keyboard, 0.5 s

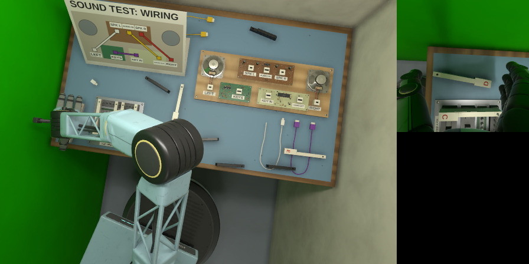R -528 1146 116, -39 91 11, 15 -6 99, 152, tips 0 -103 169, 30 102 172, 0 102 171, -30 102 171. Base. Camera 1205, -1 100 7, 100 1 0

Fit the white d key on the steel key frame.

> d1 f13 w3
